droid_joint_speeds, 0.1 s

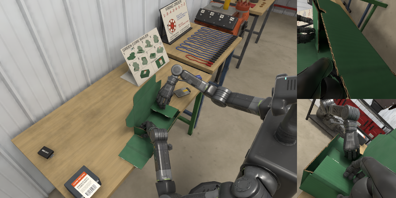R joints 66 15 -24 52 78 -98 -74, 589 -127 891, -1 19 -98, -8 98 19, 42, tips 15 18 124, 21 74 125, 4 76 125, -13 72 121, -28 74 110. L joints 45 23 -44 96 29 -63 -42, 594 89 822, 61 27 -74, -30 95 10, 0, tips 15 -38 124, 21 -50 125, 6 -50 124, -12 -48 121, -27 -48 109. Torso joints 247. Base. Camera 152 605 1796, 43 -56 -71, -79 -61 0

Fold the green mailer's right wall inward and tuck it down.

[0.02, -0.01, 0.00, -0.01, 0.00, -0.01, 0.01, 0.47, 0.000, 0.000, 0.000, -0.008, 0.010, 0.004, 0.000, 0.000, 0.000, 0.000, 0.000, 0.000, -0.003, 0.014, 0.004, 0.06, -0.02, 0.03, -0.07, 0.16, -0.08, -0.03, 1.00, 0.000, 0.000, 0.000, 0.000, 0.000, 0.000, 0.001, 0.022, -0.002, 0.000, 0.000, 0.000, 0.000, 0.000, 0.000, 0.001, 0.000, 0.000, 0.00]
